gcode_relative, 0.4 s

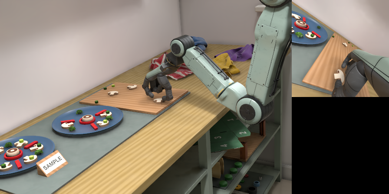R 580 -72 30, 2 -1 -100, 98 -21 2, 30, tips 22 22 129, 22 90 130, 8 53 90, -14 49 79. Base. Camera -275 1278 627, 53 -78 -34, -84 -53 -10

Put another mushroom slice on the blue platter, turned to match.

G91 G1 X0.7 Y0.4 Z-13.8 A0.0 B0.0 C0.0 S12.2
M100 (thumb) 0.3 14.1 0.1
M100 (index) 0.3 -9.0 0.1
